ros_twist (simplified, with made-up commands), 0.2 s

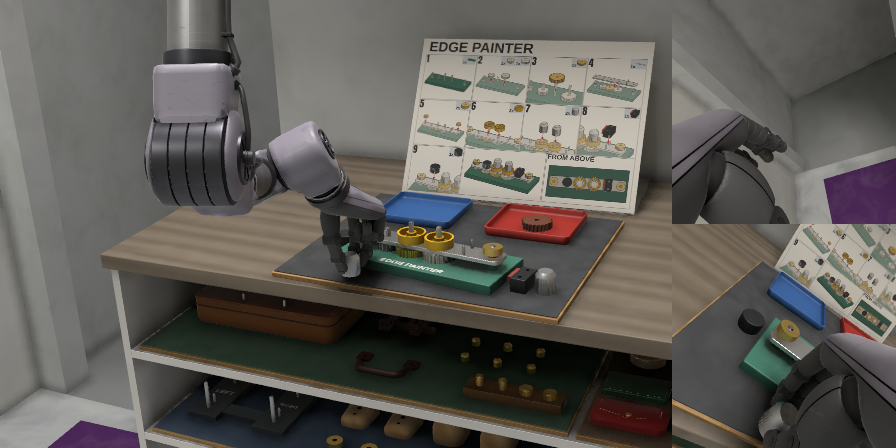R 303 -312 40, 0 0 -100, 87 -49 0, 18, tips 15 30 124, 22 63 125, 5 64 125, -12 41 57, -27 39 53. L 592 425 230, 0 0 -100, -100 0 0, 96, tips 15 12 123, 26 -105 124, 5 -106 125, -16 -106 122, -40 -102 103. Base. Camera -985 -478 599, 92 13 -36, 11 -99 -7

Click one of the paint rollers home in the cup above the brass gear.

right_twist: {linear: {x: 0.014, y: -0.016, z: 0.103}, angular: {x: 0.00, y: 0.00, z: 0.00}}
right_gripper: {position: 0.004}
right_thumb: {thumb_x: 0.000, thumb_y: 0.000, thumb_z: 0.000}
right_index: {index_x: 0.000, index_y: 0.000, index_z: 0.000}
right_middle: {middle_x: 0.000, middle_y: 0.000, middle_z: 0.000}
right_ring: {ring_x: 0.000, ring_y: 0.000, ring_z: 0.000}
right_little: {little_x: -0.001, little_y: 0.004, little_z: -0.009}
left_twist: {linear: {x: 0.000, y: 0.000, z: 0.000}, angular: {x: 0.00, y: 0.00, z: 0.00}}
left_gripper: {position: 0.096}
left_thumb: {thumb_x: 0.000, thumb_y: 0.000, thumb_z: 0.000}
left_index: {index_x: 0.000, index_y: 0.000, index_z: 0.000}
left_middle: {middle_x: 0.000, middle_y: 0.000, middle_z: 0.000}
left_ring: {ring_x: 0.000, ring_y: 0.000, ring_z: 0.000}
left_little: {little_x: 0.000, little_y: 0.000, little_z: 0.000}
cmd_vel: {linear: {x: 0.000, y: 0.000}, angular: {z: 0.00}}
